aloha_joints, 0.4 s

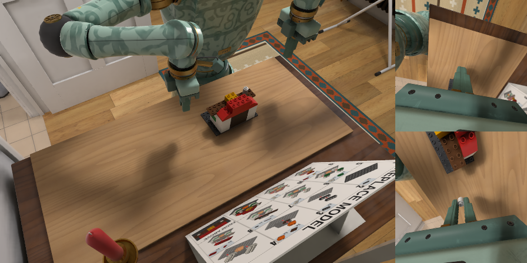R joints 114 71 -90 127 -124 118 -64, 433 -324 907, 0 -1 -100, 99 -17 0, 14. L joints 121 24 -92 116 137 -104 35, 430 35 941, 1 -1 -100, 100 2 0, 0. Torso joints 197. Base. Camera 872 -528 1470, -50 28 -82, 49 87 0
[2.119, 0.421, -1.613, 2.031, 2.390, -1.814, 0.617, 0.00, 1.983, 1.246, -1.568, 2.221, -2.157, 2.052, -1.113, 0.13, 0.197, 0.000, 0.000, 0.000]

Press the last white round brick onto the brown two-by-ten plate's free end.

[2.116, 0.430, -1.619, 2.041, 2.388, -1.814, 0.617, 0.00, 1.948, 0.971, -1.533, 2.180, -2.127, 2.024, -1.045, 0.00, 0.197, 0.000, 0.000, 0.000]
